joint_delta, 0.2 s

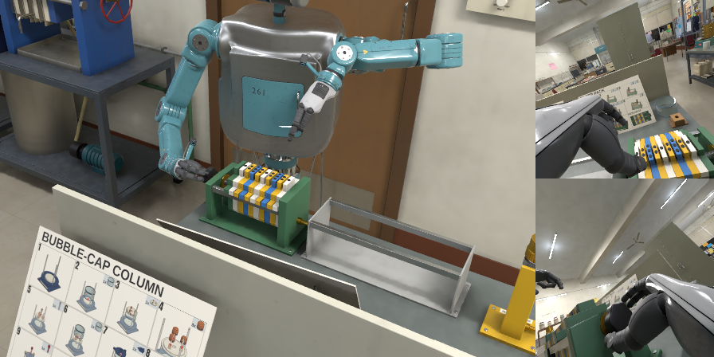R joints 9 28 -25 100 -11 25 103, 486 -88 103, 25 97 0, 84 -22 50, 59, tips 15 10 124, 21 84 125, 4 84 125. L joints 135 58 -110 129 67 -56 91, 505 154 289, 17 -37 -91, -98 -4 -17, 42, tips 15 -8 124, 15 -85 126, 6 -43 74. Torso joints 252. Base. Camera 1773 429 961, -82 -22 -53, -27 96 2

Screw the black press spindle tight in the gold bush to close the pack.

R499500500501501499501480t500512500i500487500m500488500 L500500500500500500500499t500500500m500500499 B500500500
